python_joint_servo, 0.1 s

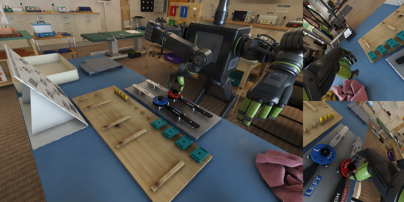R joints 98 -8 -101 91 -77 115 8, 349 27 63, -1 0 -100, -2 -100 0, 33, tips 15 23 124, 24 71 126, 7 71 125, -10 41 66, -21 39 59. L joints 85 77 -65 107 76 -77 29, 481 392 181, 0 1 -100, -100 0 0, 25, tips 15 -27 124, 24 -67 125, 6 -67 125, -10 -40 66, -21 -39 60. Torso joints 321. Base. Camera 906 457 440, -57 -62 -55, -76 65 4
right.servo_j([1.703, -0.131, -1.759, 1.583, -1.344, 2.003, 0.146])
right.gripper.move(0.033)
right.move_thumb(0.015, 0.023, 0.124)
right.move_index(0.024, 0.071, 0.126)
right.move_middle(0.007, 0.071, 0.125)
right.move_ring(-0.010, 0.041, 0.066)
right.move_little(-0.021, 0.039, 0.059)
left.servo_j([1.489, 1.352, -1.143, 1.872, 1.334, -1.347, 0.509])
left.gripper.move(0.025)
left.move_thumb(0.015, -0.027, 0.124)
left.move_index(0.024, -0.067, 0.125)
left.move_middle(0.006, -0.067, 0.125)
left.move_ring(-0.010, -0.040, 0.066)
left.move_little(-0.021, -0.039, 0.060)
torso.move(0.321)
base.move(0.000, 0.000, 0.000)

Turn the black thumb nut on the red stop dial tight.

right.servo_j([1.750, -0.106, -1.778, 1.781, -1.551, 1.952, -0.189])
right.move_thumb(0.015, 0.024, 0.124)
right.move_index(0.025, 0.072, 0.126)
right.move_little(-0.022, 0.039, 0.059)
left.servo_j([1.489, 1.351, -1.143, 1.871, 1.334, -1.347, 0.509])
left.move_little(-0.021, -0.039, 0.059)
